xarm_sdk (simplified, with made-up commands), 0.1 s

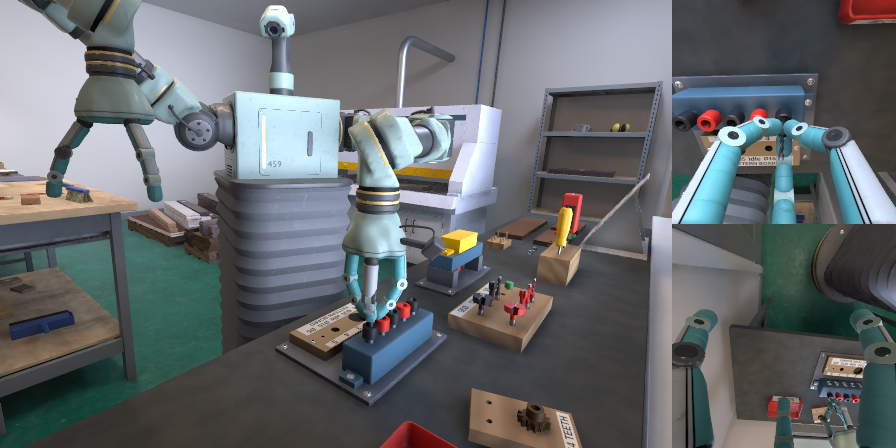R 381 -357 272, 0 0 -100, 0 100 0, 142, tips 0 -82 147, 71 41 147, -71 41 147. L 578 -43 107, 0 0 -100, 78 -62 0, 3, tips 0 8 145, 9 -5 146, -9 -5 146. Base. Camera 994 -314 345, -87 44 -22, 44 90 3
right.set_servo_cartesian([380.6, -356.8, 272.3, 179.8, -0.1, -180.0])
right.set_gripper_position(850)
right.move_thumb(0.0, -81.8, 146.7)
right.move_index(70.7, 40.8, 146.7)
right.move_middle(-70.7, 40.8, 146.7)
left.set_servo_cartesian([578.2, -42.9, 106.8, -180.0, -0.1, 51.6])
left.set_gripper_position(20)
left.move_thumb(0.0, 8.1, 145.5)
left.move_index(9.0, -5.3, 145.7)
left.move_middle(-9.2, -5.2, 145.6)
base.move(0.0, 0.0, 0.0)

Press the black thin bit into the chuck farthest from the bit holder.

right.set_servo_cartesian([381.1, -356.7, 272.2, 179.9, -0.1, -180.0])
left.set_servo_cartesian([577.6, -42.2, 93.8, -179.9, -0.1, 51.6])
left.set_gripper_position(8)
left.move_thumb(0.0, -3.8, 138.6)
left.move_index(-9.4, 4.3, 133.3)
left.move_middle(10.8, 2.8, 132.7)
base.move(0.1, -0.1, 0.0)
